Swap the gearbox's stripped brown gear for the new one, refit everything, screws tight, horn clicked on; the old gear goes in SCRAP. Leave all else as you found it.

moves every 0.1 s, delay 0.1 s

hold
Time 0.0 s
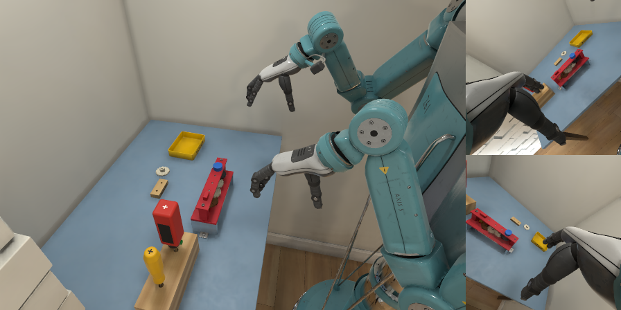C540 R523598418500600500405500531096t515488623i524605624m506606625e594599432 L524605340500600500595500469096t515512623i523394624m506394625e575610292

hold
Li501500500
Li502500500m501500500
Li502500500m502500500
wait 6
Ri501500500
Ri502500500m501500500
Rm502500500
Rm502500500
hold
Ri501500500
hold
hold
B504503501
B514511502
B526521504
B535528506
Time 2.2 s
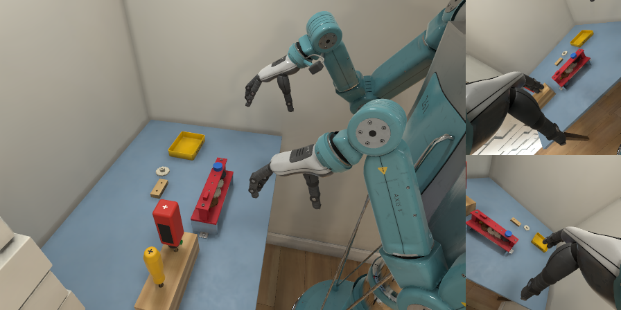C540 R519597416499600500405500530096t515488623i524605624m506606625e587599429 L520605338499600500595500470096t515512623i523394624m506394625e568610289

B537530506
B531525505
B519516503
hold
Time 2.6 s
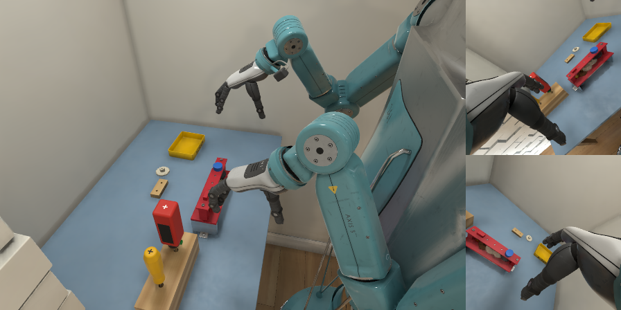C540 R498598407500600500404500529096t515488623i524605624m506606625e569599422 L501605329500600500596500471096t515512623i523394624m506394625e553610282

hold
hold
hold
hold
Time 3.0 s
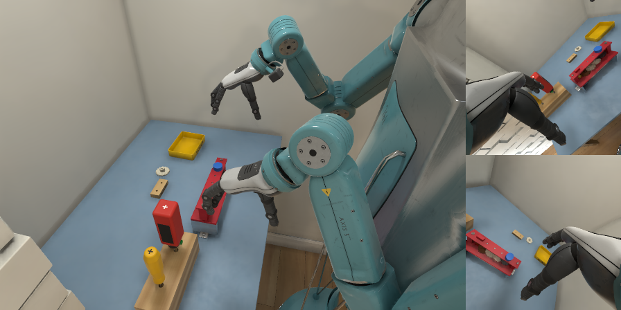C540 R499598407500600500404500529096t515488623i524605624m506606625e570599423 L502605329500600500596500471096t515512623i523394624m506394625e553610282

hold
hold
R493510496500499500500t500503501i500493501m500496500 L490496503t500497501i500507501m500504500
R484521490500497500500t500509501i500487501m500491500 L478492505500499500500t500491501i500512501m500509500e474495507
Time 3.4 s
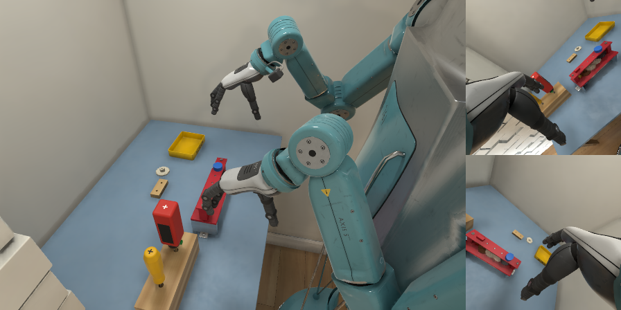C540 R498598407500600500404500529096t515488623i524605624m506606625e570599422 L501605329500600500596500471096t515512623i523395624m506394625e552610283

R476532485500495500500t500511501i500486500m500488500 L467488507500498500500t500489501i501514500m500512500e461492509
R473536483500495500500t500511500i500489500m500488500 L460485509500497500500t500489500i501511500m500512500e458488512
R476532486500496501500t500511500i500488500m500488500 L456484510500497500500t500489500i500505500m500512500e456484512
R482524489500497501500t500512500i500487500m500488500 L455483511501497500500t500494500i500505500m500505500e459482512
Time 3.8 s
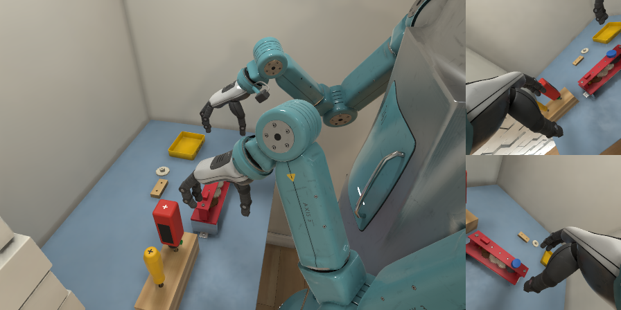C540 R488611401501600500403501522074t515501624i524588625m506592625e569601418 L486600332500600499597500475074t515499624i524412625m506408625e534605288

R491513494t500513500i500494500m500488500 L456484510t500494500m500505500e461480508
R497504498t500511500i500495500m500495500 L459484510501498501500t500496500i500502500m500502500e459478499
Rt500503500m500495500 L467487508500498501500t500485499i499506500m500507499e464479493
Rt500503500i500498500m500496500 L477491505500498501500t500499500i500502500m500501500e475484493
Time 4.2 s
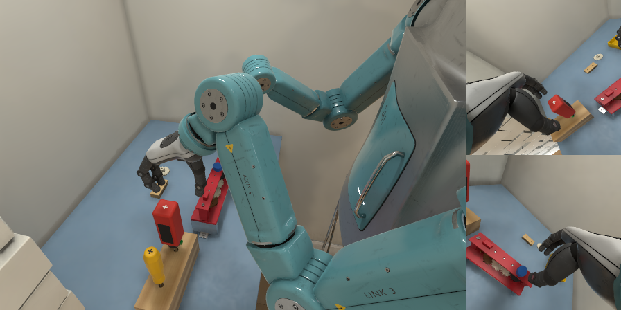C540 R485616398500600500402500521048t515515624i524577625m506580625e569601416 L468593336500600500598500478061t515491624i524415625m506414625e517596289

Ri500498500m500497500 L488495502t500502500i500499500e488491495
Rt500511499i499494500m500495499 L496499501
Rt500501500i500499500m500499500
Ri500502500m500501500
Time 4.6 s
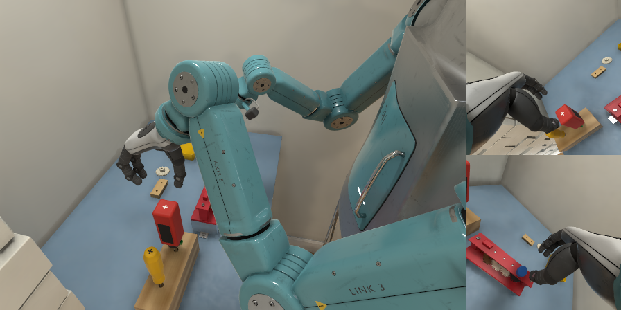C540 R485616398500600500402500521038t515521624i523573625m506575625e569601416 L463591337500600500598500479059t515490624i524416625m506415625e514593287

hold
hold
R500502500e499504498 L500503500e501504503
R499509500e499513494 L500510500e504513507
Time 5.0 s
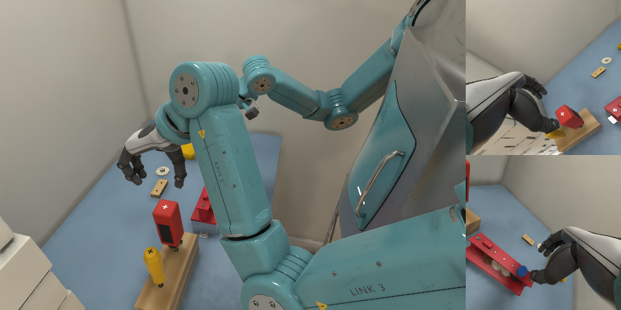C540 R485616399500600500402500521044t515518624i524576625m506577625e569602416 L463591337500600500598500479060t515490624i524416625m506415625e515594288

R499518500e499522492 L500518500e506522511
R500522500e500526492 L499521500e506526512
R500519500e499525492 L500519500e505524512
R500512500e499518492 L501512500500500500500e505517511
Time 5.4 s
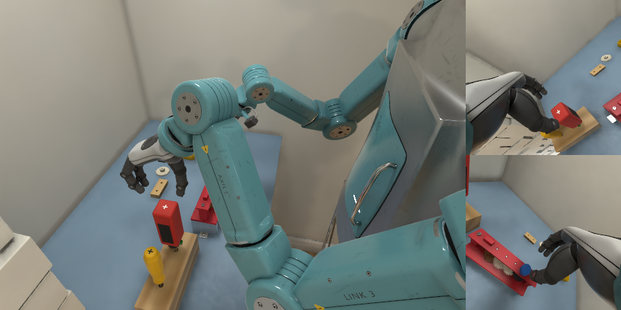C540 R485624398500600500402500521044t515518624i524576625m506577625e569612413 L463599337500600500598500479060t515490624i524416625m506415625e517604292

R500504500e500508493 L501504500e505507509
Re500501496 Le503501505
hold
hold
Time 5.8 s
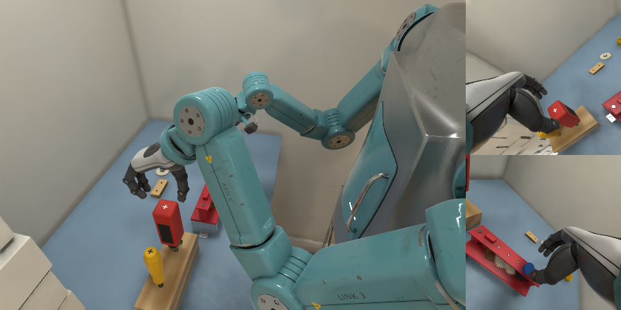C540 R485626398500600500402500521044t515518624i524576625m506577625e569614411 L463601337500600500598500479060t515490624i524416625m506415625e519606295

hold
R502508501
R503515501
R503519501
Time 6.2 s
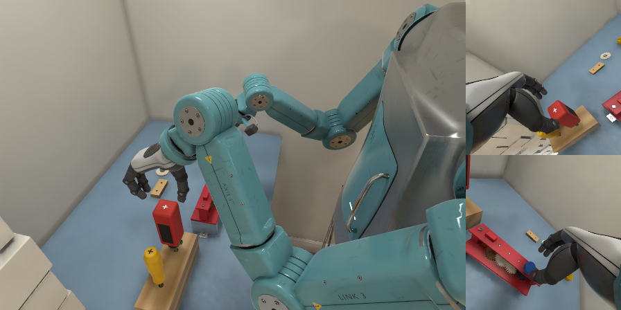C540 R485629399500600500402500521044t515518624i524576625m506577625e571614411 L463601337500600500598500479060t515490624i524416625m506415625e518606295

R502520501
R501518500
R500515500
R500509500
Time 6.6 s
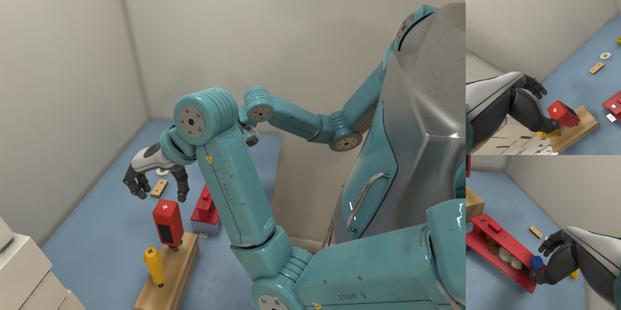C540 R486636399500600500402500521044t515518624i524576625m506577625e575615411 L463601337500600500598500479060t515490624i524416625m506415625e518606295

hold
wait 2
Rt500506500i500494500m500495500
Rt500512500i500489500m500489500
Rt500512500i500488500m500488500
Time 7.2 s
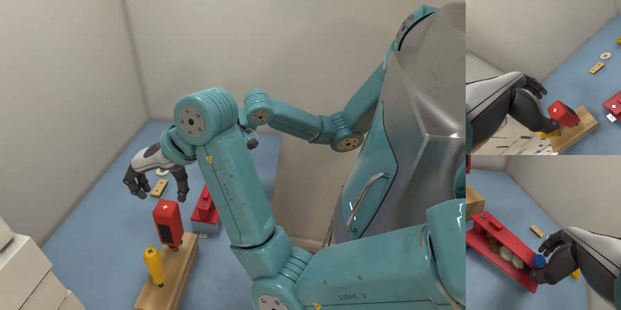C540 R486637399500600500402500521037t515521625i524573626m506574625e575616411 L463601337500600500598500479060t515490624i524416625m506415625e518606295

Rt500511500i500488500m500488500
Rt500503499i500498499m500499499
Rt501513496i499495498m500497498
Rt502523491i498491496m500493495
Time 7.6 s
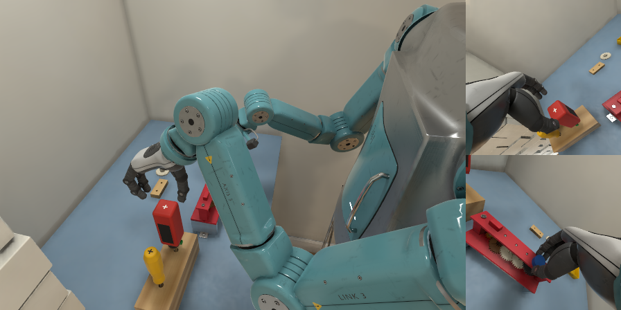C540 R486637399500600500402500521022t515528625i524564626m506565625e575616410 L463601337500600500598500479060t515490624i524416625m506415625e518606295

Rt503525490i498488496m500489495
Rt503525490i498485495m499487495
Rt503524491
Rt502521493i498487496m499488496
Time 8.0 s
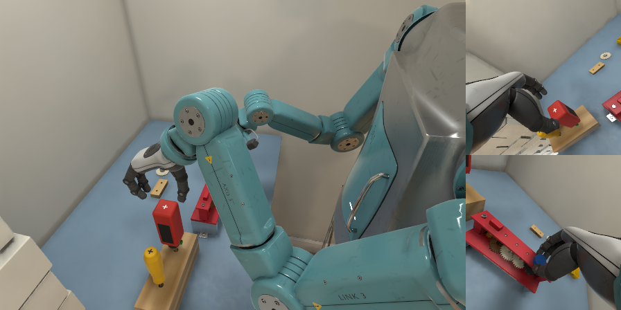C540 R486637399500600500402500521019t515531623i524564625m506565625e575616410 L463601337500600500598500479060t515490624i524416625m506415625e518606295

Rt502516495i498490497m500491497
Rt502517495i498491497
hold
hold
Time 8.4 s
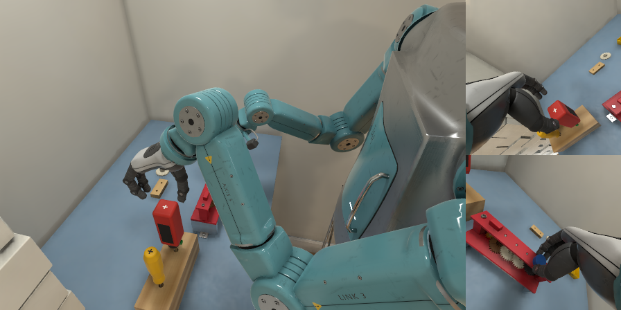C540 R486637399500600500402500521019t515530624i524564625m506565625e575616410 L463601337500600500598500479060t515490624i524416625m506415625e518606295

hold
R500498500
R500496500
R500493499
R500490499t502521493i498489497m500490496
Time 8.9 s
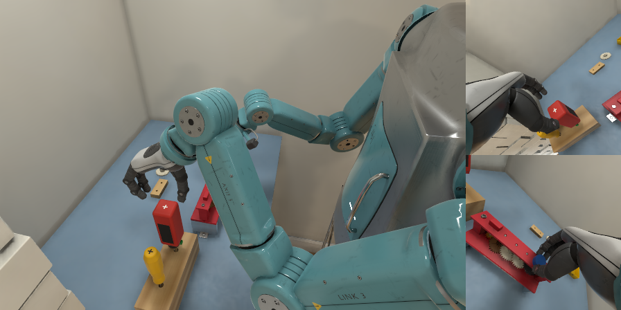C540 R486636399500600500402500521019t515530624i524564625m506565625e575615411 L463601337500600500598500479060t515490624i524416625m506415625e518606295

R500489500t502518494i498491497m500492496
R500487500
R500488500m500492497
hold
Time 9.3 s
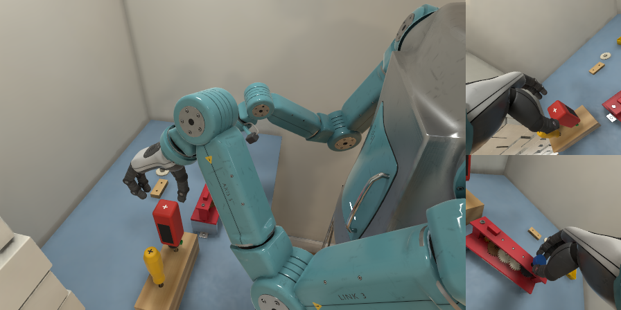C540 R486631399500600500402500521019t515530624i523564625m506565624e572615411 L463601337500600500598500479060t515490624i524416625m506415625e518606295

hold
hold
R500500500
R501500501t501516495i499491498m500492497 L500501500
R508500508t501514496i499493498m500493498 L499510500e501503491
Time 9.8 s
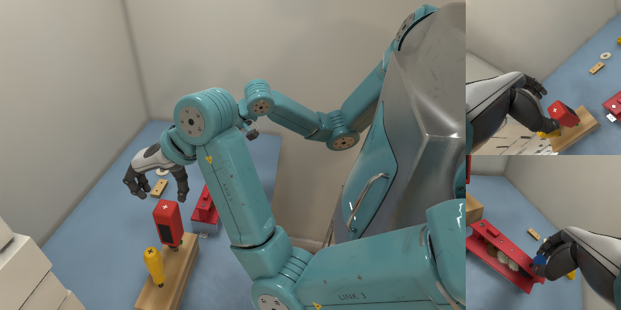C540 R486630399500600500402500521019t515530624i523564625m506565625e572615411 L463601337500600500598500479060t515490624i524416625m506415625e519606295

R517500516t501512496m500494498 L498522500500501500500e502506481
R527499524t501511497i499494498m500495498 L498532500e503508473
R534499530t501510497 L500538500e503508469
R537500533i499495499 L500540500e503506468
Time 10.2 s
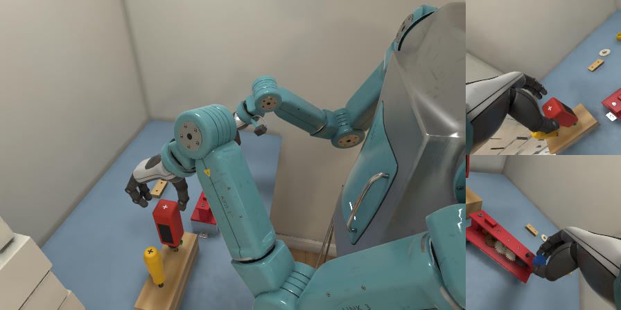C540 R494630407500600500402500521020t515530624i524564625m506565625e583615417 L463611337500600500598500478060t515490624i524416625m506415625e520609284

R536503533t501511497 L500540500e501503470
R531514529t501512497i499494499 L500533500e499501475
R525527523t502513496i499493498m500494498 L501524500e498499482
R515539513t502513497 L500513500e499499490
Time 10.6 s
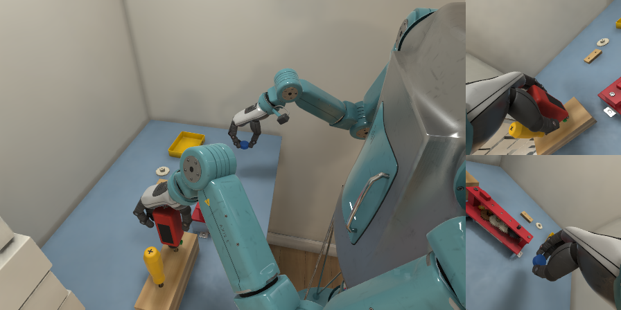C540 R508634420500600500402500520020t515530624i524564625m507565625e601613423 L463626337500600500598500478060t515490624i524416625m506415625e520609274

R506546505t501511497i499494498m500495498 Le500499497
R501546500t501510498i499495499m499496499
R500542500500500500500t501511497m499495498
R500532500t502513496i499494498m500494498 Lt500501500
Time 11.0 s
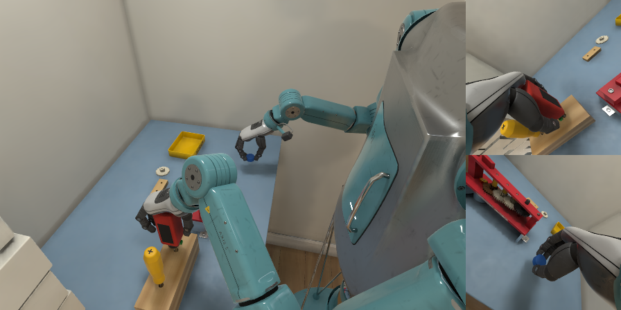C540 R511652422500600500402500521020t515529624i524564625m506565625e607613419 L463628337500600500598500478060t515490624i524416625m506415625e520609273

R500522500t502512497i499493498
R500517500t501510497i499494498m500495498
R500514500t501508498i499495499m500496499
R500509500
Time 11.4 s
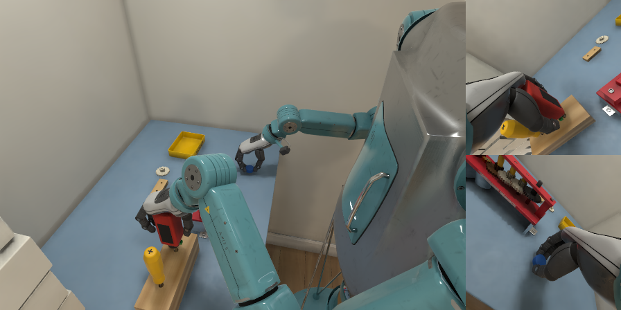C540 R511662422500600500402500520020t515529624i524564625m506565625e607614418 L463628337500600500598500478061t515491624i524416625m506415625e520609273

hold
hold
hold
Rt500504499i500498499m500498499 Li500506500m500506500
Rt500499500i500499500m500499500 Li500511500m500511500
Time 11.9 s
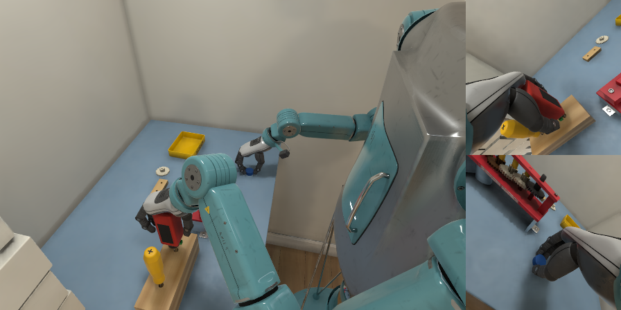C540 R511664422500600500402500520021t515529624i524564626m507565625e607614417 L463628337500600500598500478061t515491624i524416625m506415625e520609273

Ri500501500m500501500 Li500512500m500512500
Rt500499500i500502500m500502500 Li500512500m500512500
Rt500499500i500503500m500503500 Lt500499500i500509500m500509500
Rt500498500i500503500m500503500 Lt500490500i500501500m500501499
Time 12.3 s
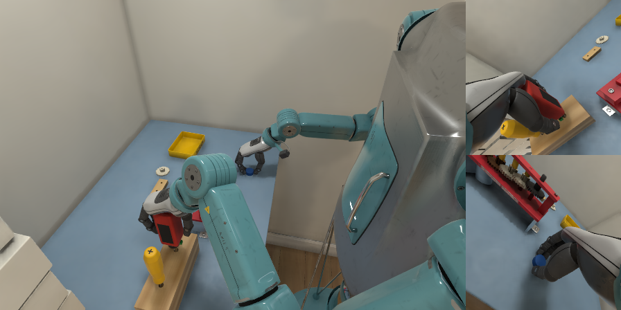C540 R511664422500600500402500520024t515527624i524566626m507567625e607614417 L463628337500600500598500478048t515491624i524429626m506429626e520609273

Rt500492500i500510500m500508500 L501501500t500489500i499500499
Rt500487500i499515500m500513500 Lt501486499i499506498m500505498
Rt500483500i500517500m500516500 Li499510498m500509498
Rt500484500i500514500m500514500 Lt500492499i499511498m500510498
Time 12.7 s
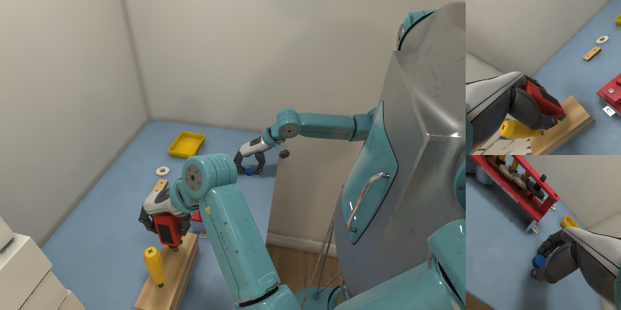C540 R511664422500600500402500520046t515517624i524579626m507578625e607614417 L463628337499600500598501478038t516481624i524428625m506428625e520609273

Rt500490500 Lt500492499i499511498m500510497
Lt500490499i499511498m500510497
Lm500511497
Lt500488498i499512498
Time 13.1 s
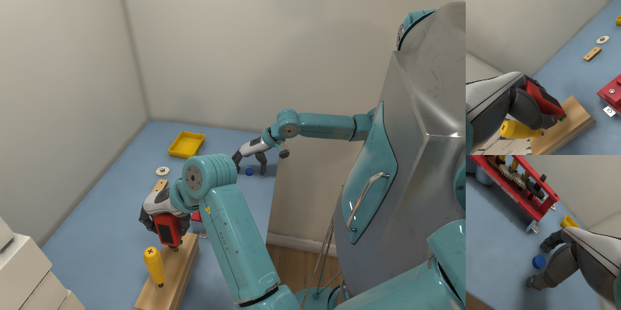C540 R511664422500600500402500520070t515504624i524590626m507589625e607614417 L462628337499600500598501478037t515481624i524429626m507430626e520609273

Lt500487497i499512497m499511496
Lt501486497m499512496
Lt501485497i498513496
Lt501484497m500512496
R500493500 Lt501483497i499513497m500513496
R500480500 Lt501482496i499514496m500513495
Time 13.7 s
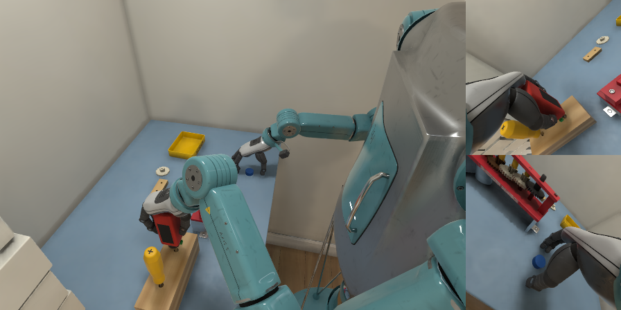C540 R511663422500600500402500520070t515504624i524590626m507589625e607614418 L463628337499600500598501478037t515481624i524430625m506430626e520609273

R500466500 Lt501480496m499514495
R500455500
R500448499 Lt501479495i498515496m499515494
R500446499 Lt501478495i498516496
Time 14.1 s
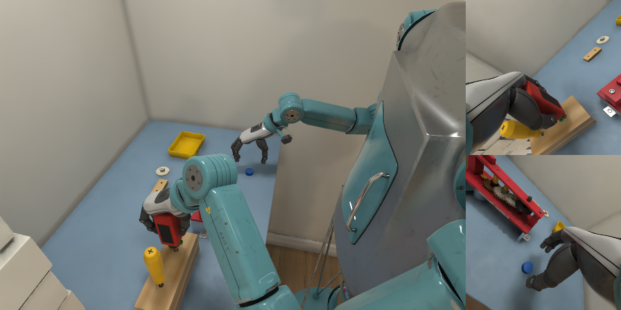C540 R511645422500600500402500520070t515504624i524590626m507589625e605613422 L463628337499600500598501478036t515481624i524430625m506430625e520609273

R498449497498499500500 L501494500t502477495m500516494
R497455494495499500500 L501482500t502476494i498517495
R497465493491499500500 L500469501t502474494i498517495
R497476494486499500500e484500502 L499462501t502473493i498517495m499516493
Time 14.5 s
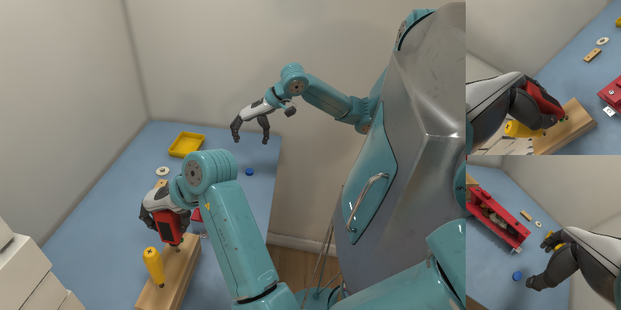C540 R510626420499600493402501519070t515504624i524590626m507589625e598611426 L463622337499600500598501478036t516482624i524430625m506431625e518608274

R497484495483498500500e488501499 L500458501e478484508
R496487495481498500500 L500456500t502471492i498518495m499517493e472479505
R496488495481498500500 L502455503e473477509
R496488494482498501500 L507454509t502469491i498519494m500518492e469470510
